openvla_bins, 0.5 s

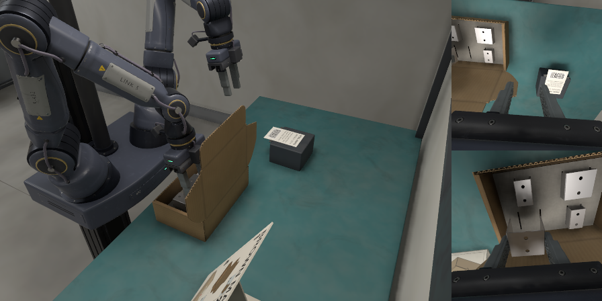R -76 86 897, 21 85 49, 53 -52 67, 53. L 18 -180 996, 22 84 50, 49 -53 69, 42. Base. Camera 724, -4 -80 -59

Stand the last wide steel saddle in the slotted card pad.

131 127 133 127 123 125 101 128 128 128 128 128 128 98 128 128 128
